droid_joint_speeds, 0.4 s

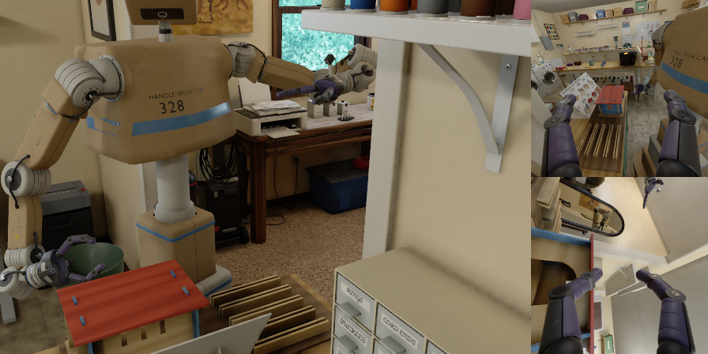R joints -30 25 -5 49 30 106 38, 157 -375 171, 75 53 40, -47 0 88, 49, tips 0 -33 146, 0 33 147. L joints 62 40 -29 86 -84 47 130, 376 133 502, -22 -97 -13, -97 23 -5, 126, tips 0 75 146, 0 -74 147. Torso joints 661. Base. Camera 1179 -940 777, -61 71 -35, 76 65 0

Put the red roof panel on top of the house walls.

[-0.02, 0.00, 0.01, 0.02, 0.00, 0.00, 0.00, 0.61, 0.000, 0.000, 0.000, 0.000, 0.000, 0.000, 0.00, 0.00, 0.00, 0.00, 0.00, 0.00, 0.00, 0.00, 0.000, 0.000, 0.000, 0.000, 0.000, 0.000, 0.000, 0.000, 0.000, 0.000]
